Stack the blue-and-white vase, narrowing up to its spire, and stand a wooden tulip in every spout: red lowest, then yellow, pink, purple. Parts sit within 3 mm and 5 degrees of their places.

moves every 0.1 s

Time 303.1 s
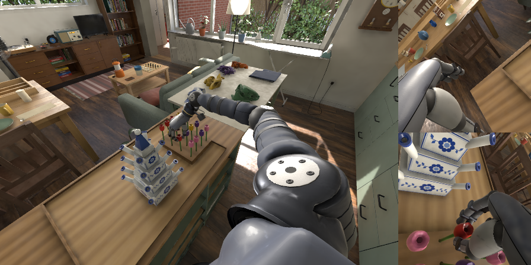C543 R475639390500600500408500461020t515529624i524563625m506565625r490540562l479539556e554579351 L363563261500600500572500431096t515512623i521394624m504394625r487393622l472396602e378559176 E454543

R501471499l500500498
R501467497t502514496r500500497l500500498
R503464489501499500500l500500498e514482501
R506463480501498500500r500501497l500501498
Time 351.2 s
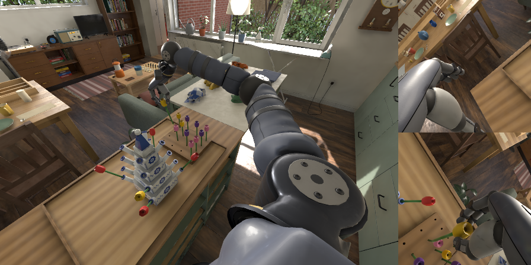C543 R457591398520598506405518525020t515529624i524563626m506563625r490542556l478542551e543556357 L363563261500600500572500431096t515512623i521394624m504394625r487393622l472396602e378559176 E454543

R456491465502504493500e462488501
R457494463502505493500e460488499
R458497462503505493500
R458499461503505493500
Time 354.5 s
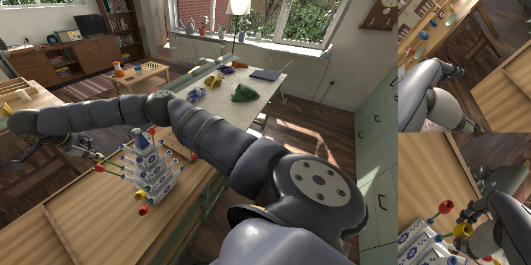C543 R409610335557581513426544550020t514528625i524563626m506563625r490543556l478542551e478556333 L363562261500600500572500431096t515512623i521394624m504394625r487393622l472396602e378558176 E454543

Rt500501500i500499500m500499500
Rt500498500i500501500m500501500
Rt500497500i500503500m500503500
Rt500497500i500504500m500504500
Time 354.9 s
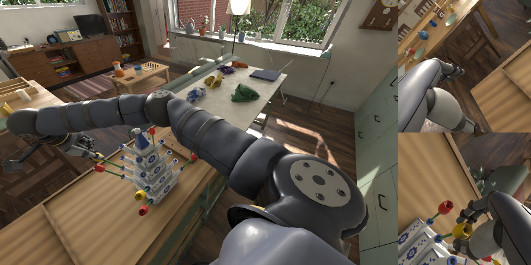C543 R408610335557581513426544550024t514525625i524565626m506564626r490543556l478542551e478556333 L363562261500600500572500431096t515512623i521394624m504394625r487393622l472396602e378558176 E454543

Rt501494500i500508500m500508500r500499502l500499501
R500499500t501491500i500512500m500512500r500500504l501497503
R496493499r500499503l501498505
R491486499i500505499r500498506
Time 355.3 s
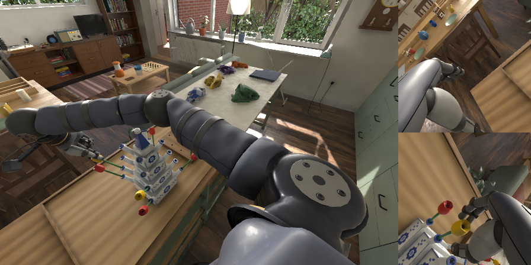C543 R408609335557581513426544550043t515518625i524576626m506576626r490542559l479539554e477555332 L363562261500600500572500431096t515512623i521394624m504394625r487393622l472396602e378558176 E454543

R492484502m501501499r500498505
R498488508500500501500r500500503l500501503
R508491520499499504500r500500502
R518494531498499506500r500500502l500500502e529497527
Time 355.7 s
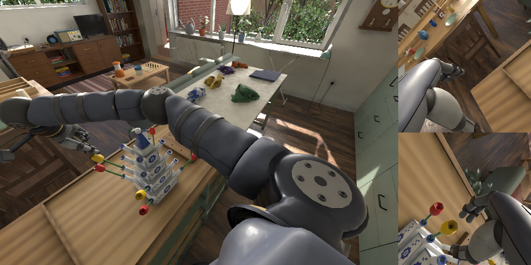C543 R407603339555582513424543550046t515516625i524577625m507577625r490541564l478540557e479553333 L363562261500600500572500431096t515512623i521394624m504394625r487393622l472396602e378558177 E454543

R526496539498499508500l500500502e539498533
R529499543498499509500e543501532
R531502543497499509500r500500501l500500501e547505530
R531502542497498509500e549508527
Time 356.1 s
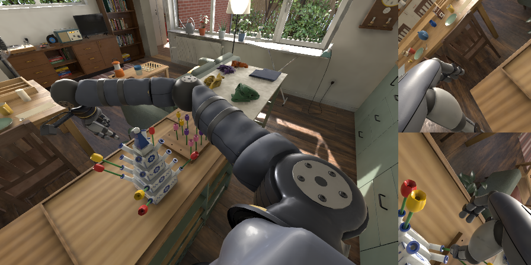C543 R418602357544589511419534547046t515516625i524577625m507577625r490541566l478540559e496553346 L363562261500600500572500431096t515512623i521394624m504394625r487393622l472396602e378558176 E454543

R531503542497498509500l501499500e549506522
R533507541497499509500
R534507541498499509500
R534508540498498509500
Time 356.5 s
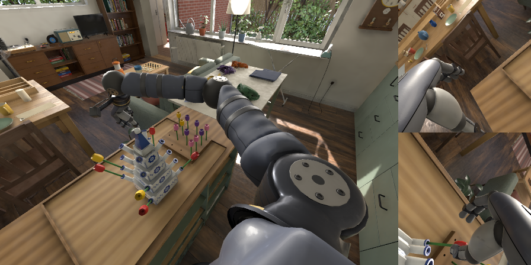C543 R431605375531595508414525544046t515516625i524577625m507577625r490541566l479539559e517556355 L363562261500600500572500431096t515512623i521394624m504394625r487393622l472396602e378558176 E454543

R534511539497498509500
R534511538497499508500
R535512538498499508500e536507502
R535514537498499508500e534506500
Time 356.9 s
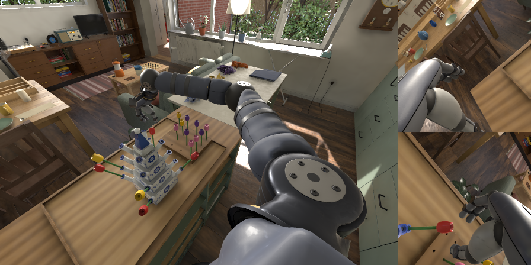C543 R445610391519598505410515541046t515516625i524577625m507577625r490541566l479539559e535561357 L363562261500600500572500431096t515512623i521394624m504394625r487393622l472396602e378558176 E454543

R535516536498499507500e530508498
R535516536498499507500e526508497
R535517535499499507500
R535519534499499506500
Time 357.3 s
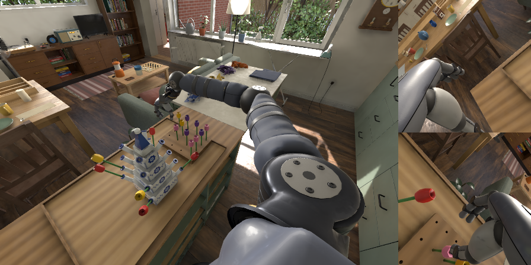C543 R460617407508600502408506539046t515516625i524577625m507577625r490541566l479539559e546565356 L363562261500600500572500431096t515512623i521394624m504394625r487393622l472396602e378558176 E454543

R534521531499499505500
R532522528499499504500
R526520522499500503500
R517516514499500503500
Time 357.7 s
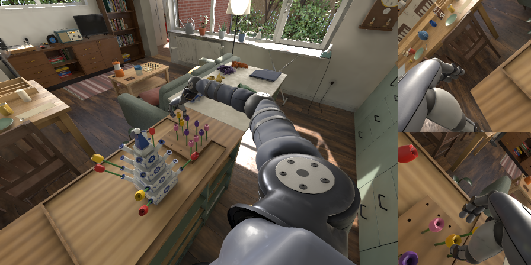C543 R473626419502600501408501538046t515516625i524577625m507577625r490541566l479539559e549570354 L363562261500600500572500431096t515512623i521394624m504394625r487393622l472396602e378558176 E454543

R508509506
hold
R500500500
hold
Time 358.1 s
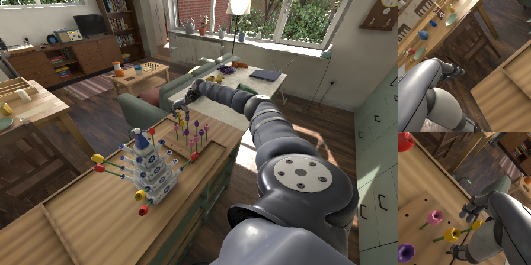C543 R475629421500600500408500538046t515516625i524577625m507577625r490541566l479539559e549571354 L363562261500600500572500431096t515512623i521394624m504394625r487393622l472396602e378558176 E454543

R500501500t500504499i500497500m500497500
R500510501t500506499i500496500m500496500
R500521502500499500500i500496500m500496500
R499525501t500504500i500496500m500496500
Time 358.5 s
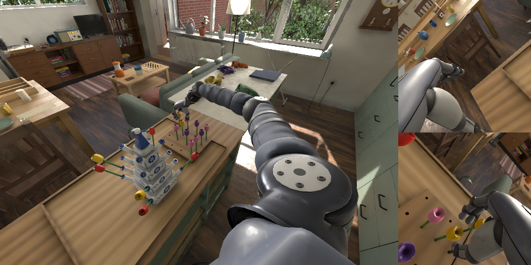C543 R475633421500600500407500538038t515521624i524573625m507573625r490541566l479539559e548573354 L363562261500600500572500431096t515512623i521394624m504394625r487393622l472396602e378558176 E454543

R499522500t500503500i500496500m500496500
R500513500t500503500m500496500
Rt500503500i500496500m500496500
Rt500503500i500496500m500496500
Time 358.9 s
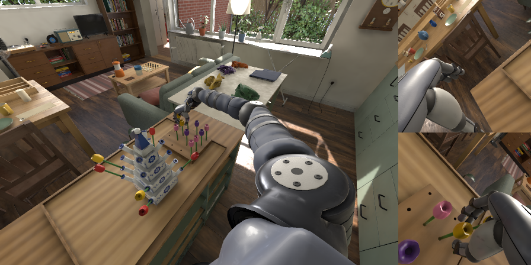C543 R475640421500600500407500537030t515524624i524569625m507569625r490541566l479539559e546576353 L363562261500600500572500431096t515512623i521394624m504394625r487393622l472396602e378558176 E454543

Rt500503500m500496500
Rt500504500i500496500m500496500
Rt500504500m500496500
Rt500504500i500496500m500496500
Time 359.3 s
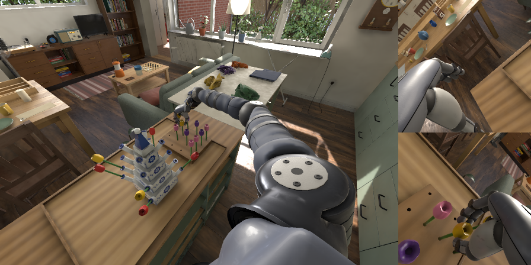C543 R475639421500600500407500537022t515527624i524565625m507564625r490541566l479539559e546576354 L363562261500600500572500431096t515512623i521394624m504394625r487393622l472396602e378558176 E454543

Rt500499500i500496500m500501500
Rt500502499i499500500m500499499
Rt501510497i499498499m500496498r500500499l500500499
R500499500t501512497r500500497l500500497
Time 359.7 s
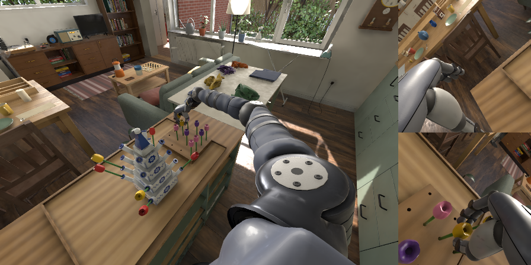C543 R475639421500600500407500537022t515527624i524564625m507564625r490541566l479539559e546576354 L363562261500600500572500431096t515512623i521394624m504394625r487393622l472396602e378558176 E454543

R500491500t501512498i499496499m499494499l501500497
R500480500i499495498m499494498r500500497
R501469499r500500497l501501497e509483503
R502461498t500511497
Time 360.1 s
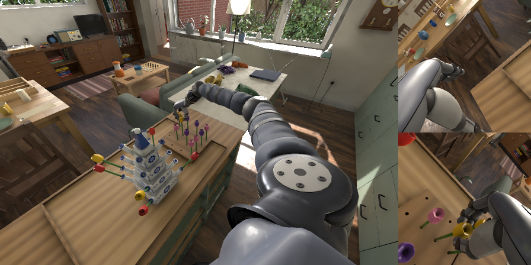C543 R475629421500600500407500537020t515529624i523564625m506563625r491540562l480539555e548572354 L363562261500600500572500431096t515512623i521394624m504394625r487393622l472396602e378558176 E454543

R505454495500501501500i500495499r499500497
R509452491499502502500r499500497l500500498
R514452486498502503500
R517453482498502504500r500501497l500500498
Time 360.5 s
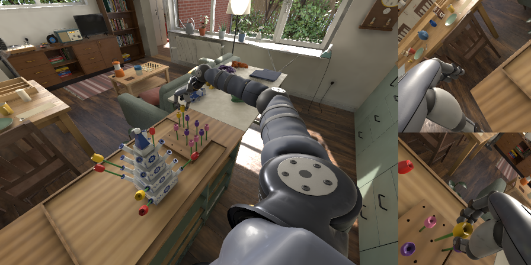C543 R479609417497600499408497540020t515529624i524564625m506564625r490540559l479540553e558564354 L363562261500600500572500431096t515512623i521394624m504394625r487393622l472396602e378558176 E454543

R518455478498503505500m500494498l500501498
R519457475498503506500t500513496i499494498m500493497
R519460472497504506500t501515495i499493498m500492497r500501499
R520464468497504507500t501516495r500501499l500501500
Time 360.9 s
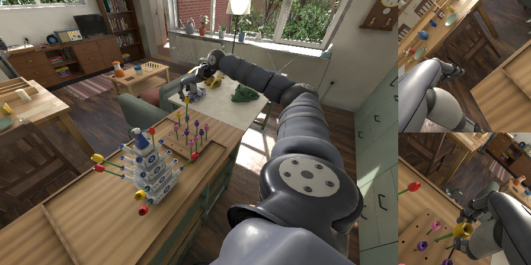C543 R487591405488599497411491545019t515529624i524563625m506564625r490541557l479541551e573559348 L363562261500600500572500431096t515512623i521394624m504394625r487393622l472396602e378558176 E454543

R520469463497504508500
R520474459496505508500r500501499l500501500
R518482455496506509500
R517490452496506510500
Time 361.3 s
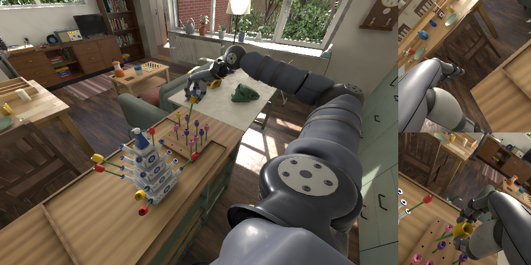C543 R495581387475597494417482553019t515529624i524563625m506564625r490542556l478542551e591553337 L363562261500600500572500431096t515512623i521394624m504394625r487393622l472396602e378558176 E454543

R514500450495506511500e539489460
R511508450495506511500e533489459
R508517452495507511500e528490460
R505525455495507511500e524488462
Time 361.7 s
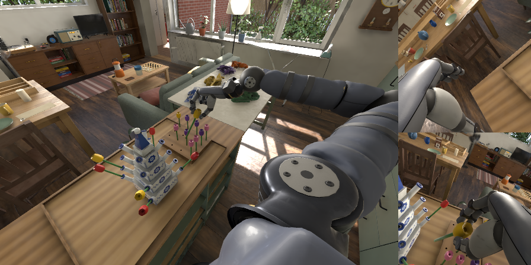C543 R499586366459591491427473562019t515529624i524563625m506564625r490543556l478542551e606548319 L363562261500600500572500431096t515512623i521394624m504394625r487393622l472396602e378558176 E454543

R501529460495507512500
R499532465496506510500
R497528474497505508500
R495522482497503506500
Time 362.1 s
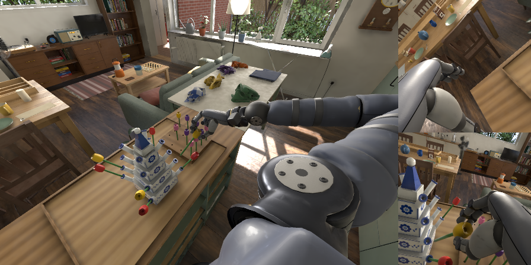C543 R498598352446584491437467570019t515529624i524563625m506564625r490543556l478542551e610543310 L363562261500600500572500431096t515512623i521394624m504394625r487393622l472396602e378558177 E454543

R495512491498501504500
hold
R499501500
hold
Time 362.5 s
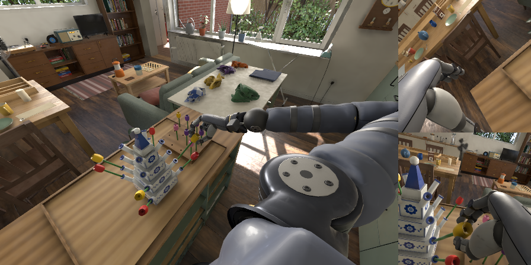C543 R497600351444582490438466570019t515529624i524563625m506564625r490543556l478542551e611547310 L363562261500600500572500431096t515512623i521394624m504394625r487393622l472396602e378558176 E454543

R500500500
hold
R499503500501501501500
R496506500
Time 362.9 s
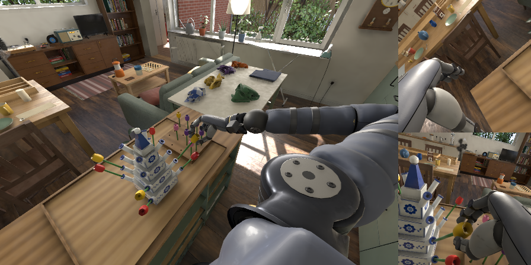C543 R497601351443582491439465571019t515529624i524563625m506564625r490543556l478542551e611548310 L363562261500600500572500431096t515512623i521394624m504394625r487393622l472396602e378558176 E454543

R494508499
R493510499
R491513499
R489515498
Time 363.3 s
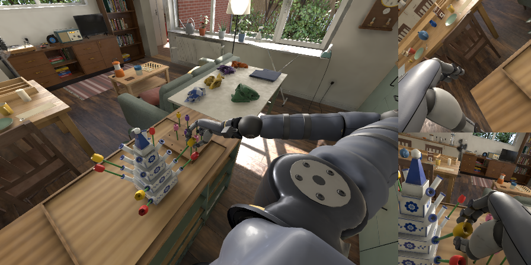C543 R493606350443582491439465571019t515529624i524563625m506564625r490543556l478542551e610556312 L363562261500600500572500431096t515512623i521394624m504394625r487393622l472396602e378558176 E454543

R490514498
R491512498
R495507499
hold
